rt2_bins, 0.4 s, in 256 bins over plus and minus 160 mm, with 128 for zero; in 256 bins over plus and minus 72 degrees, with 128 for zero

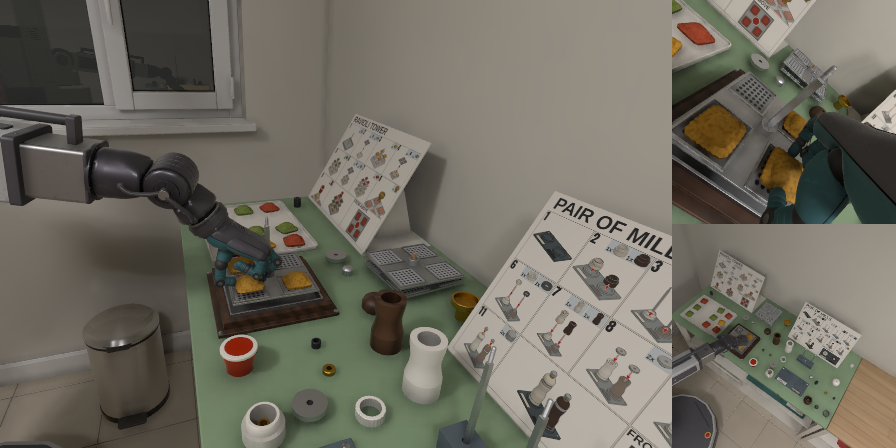R 681 73 55, -3 -4 -100, 96 29 -4, 18, tips 16 21 106, 17 76 105, 7 33 70, -8 29 64, -17 31 57. Base. Camera 791 -561 452, 6 92 -40, 100 -5 4

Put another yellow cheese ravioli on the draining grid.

0 128 128 122 128 128 128 209 128 119 131 127 136 130 128 128 128 129 128 129 128 128 127 128 128 128
